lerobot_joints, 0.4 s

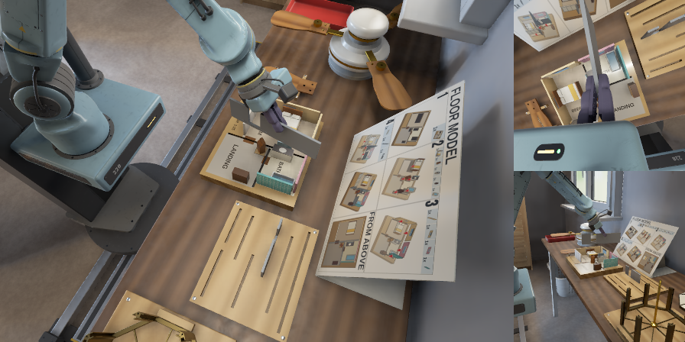R joints -37 23 -28 114 -24 14 -139, 597 91 208, 58 -12 -80, -21 -98 0, 4. Torso joints 449. Base. Camera 694 -287 688, -18 47 -87, 93 36 0
{"j1.pos": -37.2, "j2.pos": 23.5, "j3.pos": -28.3, "j4.pos": 113.7, "j5.pos": -23.5, "j6.pos": 14.5, "j7.pos": -139.2, "grip.pos": 5, "t1.pos": 448.6, "forward.pos": 0.0, "left.pos": 0.0, "turn_left.pos": 0.0}

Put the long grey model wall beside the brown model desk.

{"j1.pos": -41.9, "j2.pos": 26.6, "j3.pos": -27.3, "j4.pos": 120.5, "j5.pos": -23.3, "j6.pos": 1.4, "j7.pos": -135.9, "grip.pos": 0, "t1.pos": 448.5, "forward.pos": 0.0, "left.pos": -0.2, "turn_left.pos": 0.0}
